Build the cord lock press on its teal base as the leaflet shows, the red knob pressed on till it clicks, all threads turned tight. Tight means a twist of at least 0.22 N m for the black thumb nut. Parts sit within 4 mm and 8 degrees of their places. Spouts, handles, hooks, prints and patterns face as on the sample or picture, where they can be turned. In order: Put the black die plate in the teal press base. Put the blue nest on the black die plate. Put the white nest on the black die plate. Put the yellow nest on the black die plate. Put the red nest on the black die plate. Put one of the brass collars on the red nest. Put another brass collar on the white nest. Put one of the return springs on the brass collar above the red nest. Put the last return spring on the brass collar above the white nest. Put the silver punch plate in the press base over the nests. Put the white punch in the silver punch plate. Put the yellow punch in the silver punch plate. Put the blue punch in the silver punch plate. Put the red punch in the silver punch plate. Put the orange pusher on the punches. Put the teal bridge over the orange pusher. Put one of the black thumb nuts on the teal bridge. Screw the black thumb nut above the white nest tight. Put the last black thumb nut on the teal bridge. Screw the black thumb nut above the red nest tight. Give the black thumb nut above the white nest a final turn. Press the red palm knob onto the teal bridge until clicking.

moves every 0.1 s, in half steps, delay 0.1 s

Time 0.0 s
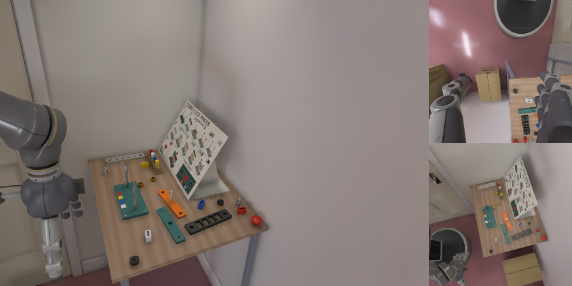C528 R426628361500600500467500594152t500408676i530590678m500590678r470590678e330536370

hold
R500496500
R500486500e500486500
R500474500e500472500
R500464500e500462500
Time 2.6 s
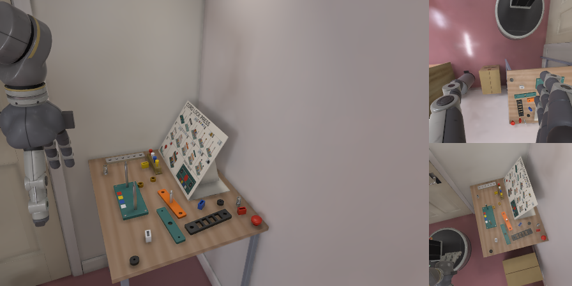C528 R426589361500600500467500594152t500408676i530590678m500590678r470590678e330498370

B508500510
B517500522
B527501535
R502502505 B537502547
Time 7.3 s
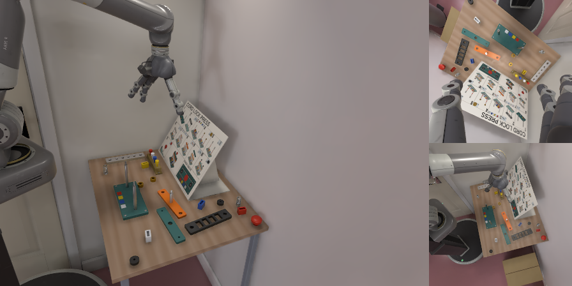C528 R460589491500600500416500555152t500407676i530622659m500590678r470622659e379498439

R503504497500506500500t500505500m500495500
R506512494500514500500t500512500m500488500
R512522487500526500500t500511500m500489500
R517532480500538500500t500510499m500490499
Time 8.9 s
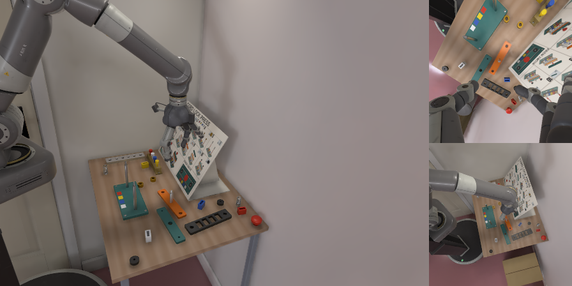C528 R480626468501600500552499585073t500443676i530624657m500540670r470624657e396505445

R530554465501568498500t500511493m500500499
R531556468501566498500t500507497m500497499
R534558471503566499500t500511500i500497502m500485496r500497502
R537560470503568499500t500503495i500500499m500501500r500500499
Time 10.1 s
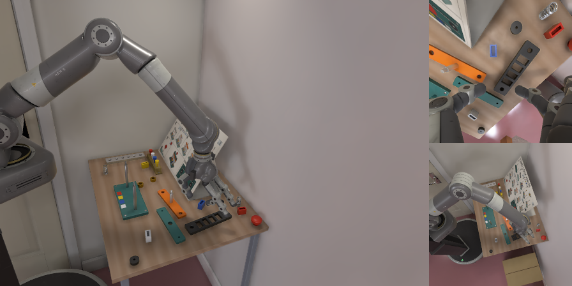C528 R504666449500600499586499448058t500459666i530624657m500540668r470624657e426533459

R529552480501554498500
R524542482501542498500
R516526488499528497500
R510516495499518497500
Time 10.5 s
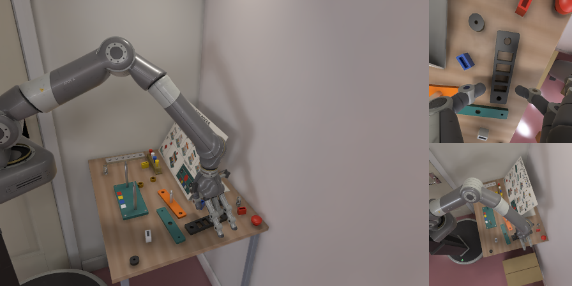C528 R510677444500600499560499420059t500458667i530624657m500540668r470624657e434545462

R504506499501508498500
hold
hold
hold
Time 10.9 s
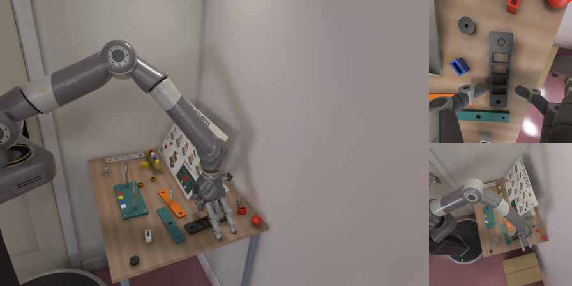C528 R511678444501600499555498417059t500458667i530624657m500540668r470624657e435548463

R497510501t500501497m500499497
R497522501t500503498i500499501m500496499r500499501
R497532501t500501498i500501500m500499500r500501500
R499534502m500500499
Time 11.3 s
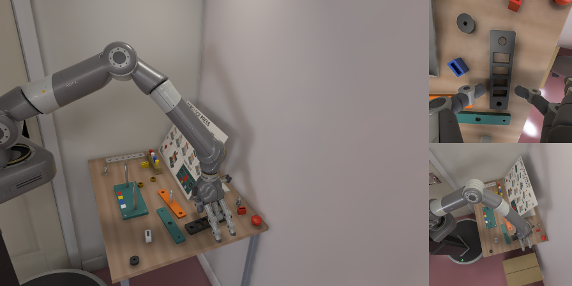C528 R510682444501600499555498417055t500460665i530624657m500538667r470624657e436549463

R500528500m500501499
R500522500t500501498m500498494
R500512500t500502498i500499501m500498499r500499501
R500506500t500505498i500496503m500492498r500496503
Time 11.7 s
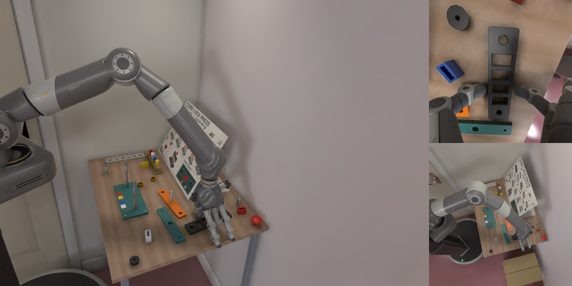C528 R510687445501600499556498417053t500460663i530625656m500537664r470625656e438553463

R500508500t500509497i500493506m500486496r500493506
R498510499t500513496i500493506m500480492r500493506
R498508499i500492506m500483493r500492506
Rt500511496i500492506m500484493r500492506
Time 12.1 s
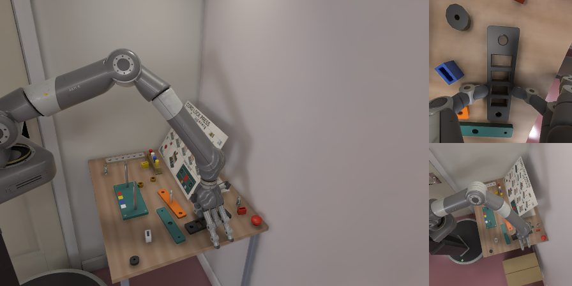C528 R510688445501600499556499417043t500464660i530618662m500531662r470618662e438553463

Rt500515492i500492506m500481489r500492506
Rt500515493i500492505r500492505
Ri500492505r500492505
Ri500492505m500481491r500492505
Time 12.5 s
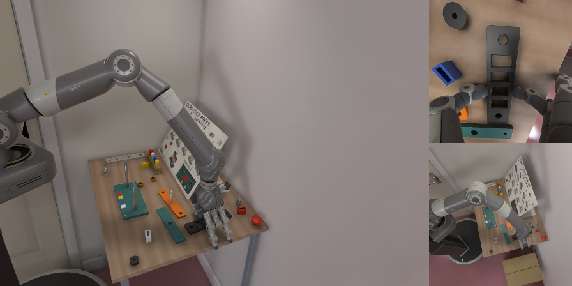C528 R511689444502600498556498417043t500465658i530612667m500531660r470609669e438554463

Ri500492505r500492505
hold
Ri500492505r500494503
R498500499
R499498496
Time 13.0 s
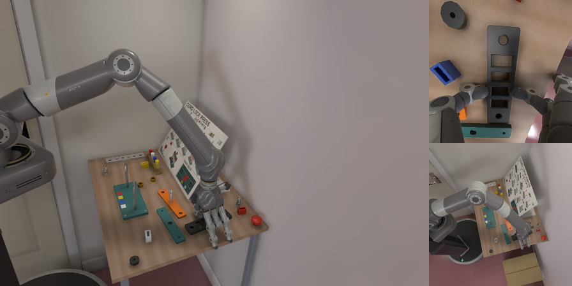C528 R511689444502600497556497417043t500465658i530610668m500531660r470606671e438554463

R502498494i500492505r500493504
R502500492t500510496i500494503m500485494r500495503
R502498494t500504499i500499500m500494499r500499500
R499494497t500499500i500502498m500501500r500503498
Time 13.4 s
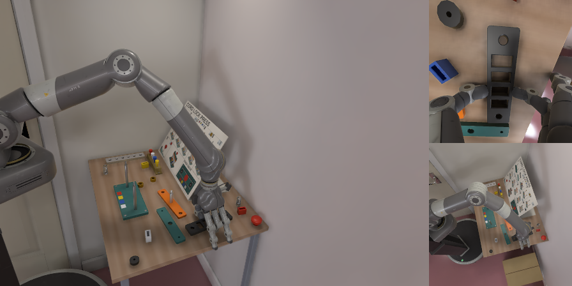C528 R511688442502600498556497417043t500465658i530606671m500531660r470601674e438554462

Rt500498500i500502499m500501500
R500496500t500497500i500502499m500502499
Rt500495502m500504501
Rt500497503i500508495m500505504r500510494
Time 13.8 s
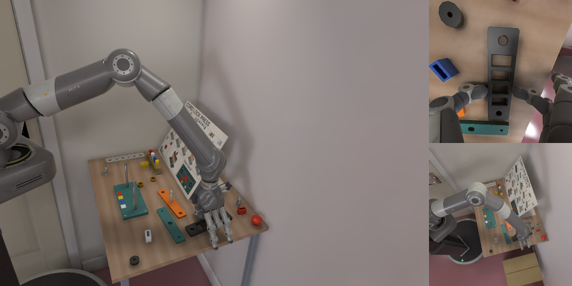C528 R511687442501600499555498417048t500463659i530608669m500534661r470604672e438553461

Ri500512492r500514490
Ri500512491m500501502r500515489
R500498500t500499503i500508493m500501502r500511491
R500492500i500505495r500507494
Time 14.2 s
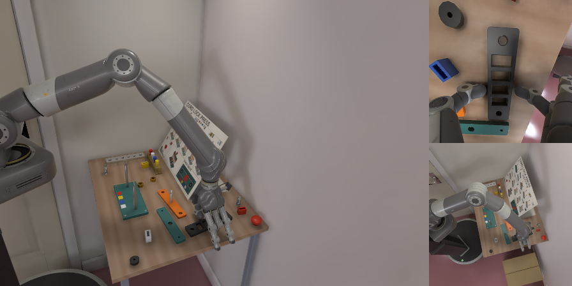C528 R511688442501600499555498417055t500460662i530620661m500538665r470618662e438553461

R501486503r500504497
R508482507i500502498
R515484511r500501499
R517496512
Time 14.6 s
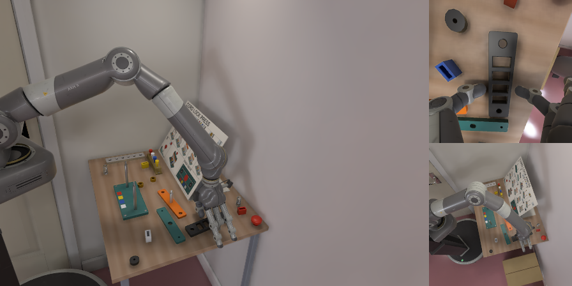C528 R512684443501600499555498417057t500459664i530624657m500539666r470624657e438552462

R517512512
R511518505
R504516501t500502497m500496496r500501500
R502510501t500503498m500497499
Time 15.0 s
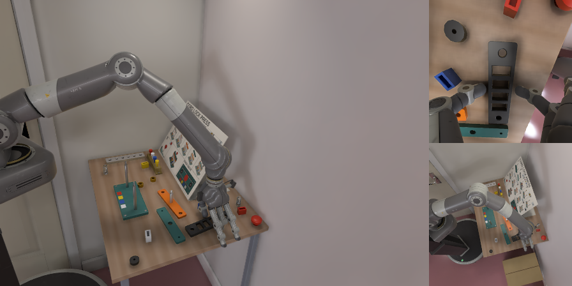C528 R515687445501600498555498417056t500459664i530624657m500539666r470624657e439556462

R499506502t500506498i500496503m500491498r500495504
R499508502t500509497i500494505m500486496r500493506
R500510500t500513496i500492506m500480493r500493506
Ri500492506r500492506
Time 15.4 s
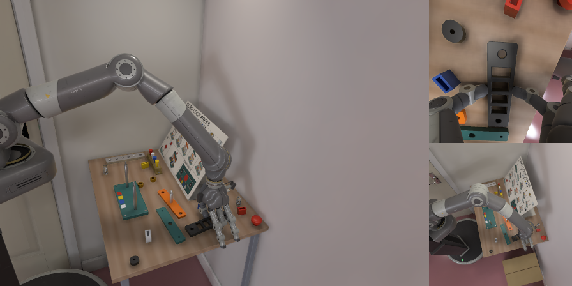C528 R515688445501600499556498417044t500464661i530620660m500531663r470620661e440557462

R499506497t500511496i500492506m500484493r500492506
Rt500514494i500492505m500480489r500492506
Rt500516492i500492505r500492505
Ri500492505m500481490r500492505
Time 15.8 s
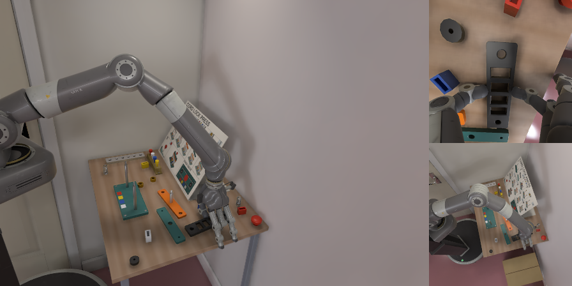C528 R515689445501600499555498417043t500464659i530610667m500530661r470611668e440557462

R500502500t500515494i500493504r500492505
Ri500493504r500492505
Ri500492504
R499500502r500496502
R499492504
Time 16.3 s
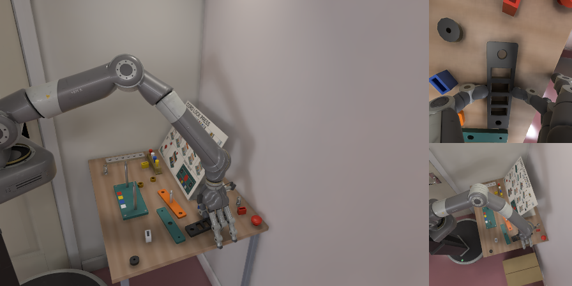C528 R516689445502600498555497417043t500465658i530607669m500531661r470603673e440557462

R496478505
R490458505502504501500
R482442505500510500500i500496503m500481492r500497501
R459434510499526502500
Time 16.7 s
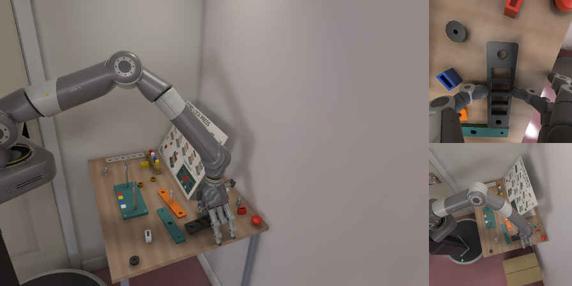C528 R515685445501600498554498416043t500465658i530601672m500531661r470600674e438554463

R431434520501540503500t500513495i500496503r500497501
R412440527500550500500i500494503r500496502
R401446530499556502500
R398452531499560502500
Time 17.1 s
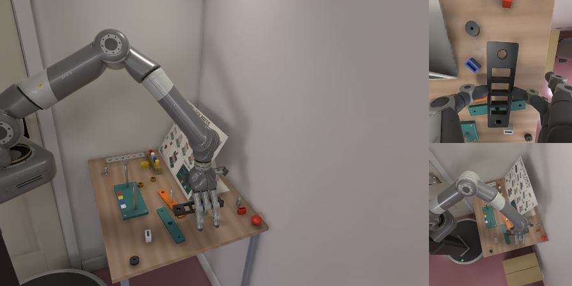C528 R501671449501600499530498404043t500465658i530597675m500531661r470597675e426539469

R398454531499560502500
R396454530499560504500
R394454530499562504500
R396454532499562502500e400464538
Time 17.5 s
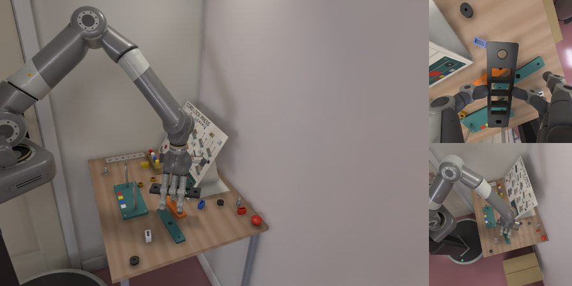C528 R479661456500600498484499401043t500465658i530595676m500531661r470594677e407527478

R398456533499562502500e396468532
R399458534497560503500e397472522
R404462531497558503500e404464499
R409468530497556503500e411466491
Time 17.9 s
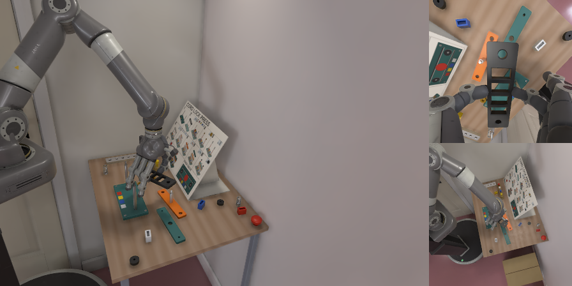C528 R456651463499600498441498419043t500465658i530595676m500531661r470594677e384519484

R414476528499552504500e414480500
R428494524499542502500e433498513
R448512517497532501500e459508519
R470522509497520501500e486514519
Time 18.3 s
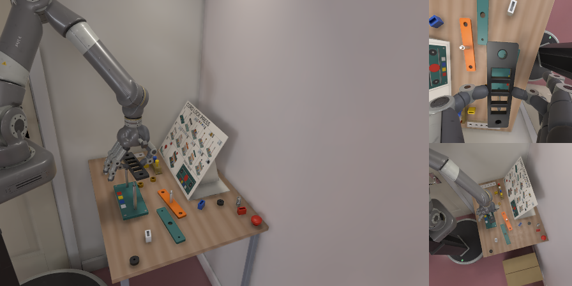C528 R438647469498600499415497447043t500465658i530595676m500531661r470594677e366514484

R488524505e504514514
R496516501
hold
hold
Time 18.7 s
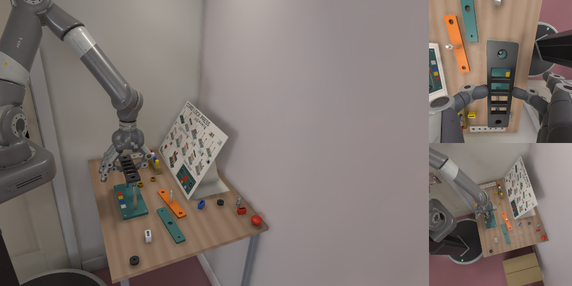C528 R434652470497600498411496455043t500465658i530595676m500531661r470594677e364516487

hold
hold
R504500501501500503500
R506502502503500505500
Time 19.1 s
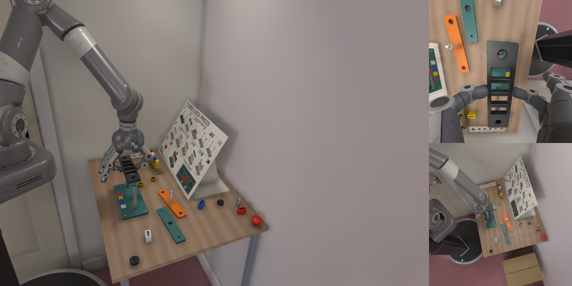C528 R434652470497600498411496455043t500465658i530595676m500531661r470594677e364516487

R504506501503500503500
R503508499
R500508500
R500508500
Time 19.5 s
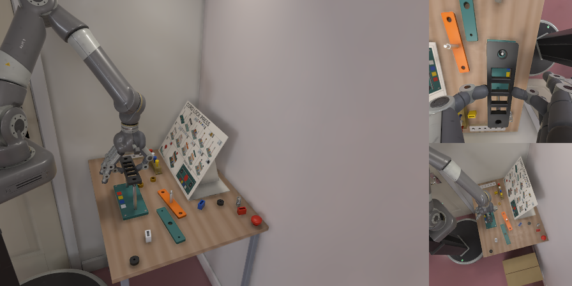C528 R434653470495600499411495455043t500465658i530595676m500531661r470594677e367517487

R500508500
R500506500
R500506500
R500508500
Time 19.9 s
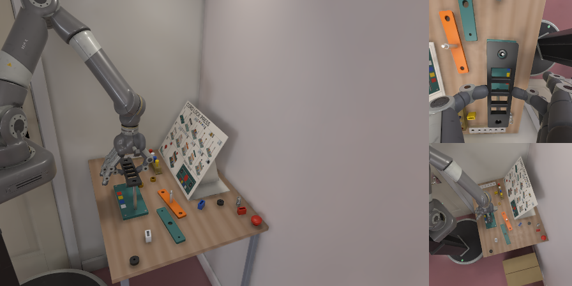C528 R434655471495600499411495455043t500465658i530595676m500531661r470594677e369518488

R500510500
R501508498
R500508500
R500508500
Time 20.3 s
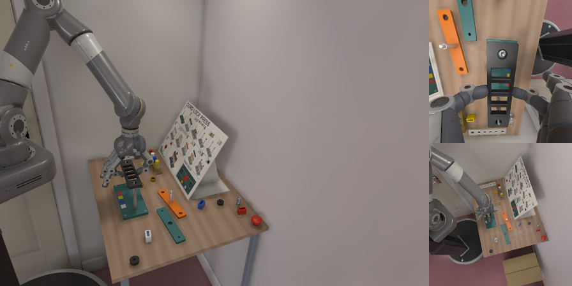C528 R435657470495600499411495455043t500465658i530595676m500531661r470594677e370519489

R500504500
R500500500
hold
hold
